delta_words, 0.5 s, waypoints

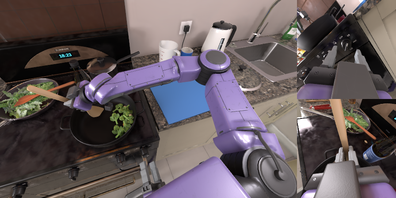R -304 379 308, -83 53 20, 5 -28 96, 16. L -1 597 131, -28 0 96, 62 77 18, 56. Base. Head -26 50. Camera 1445, 0 77 64, 100 0 0

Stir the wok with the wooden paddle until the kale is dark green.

R right 51 down 28 away 56 tipnear 3 cw 16 tipright 8 close 16 L right 0 B500500500 E500500
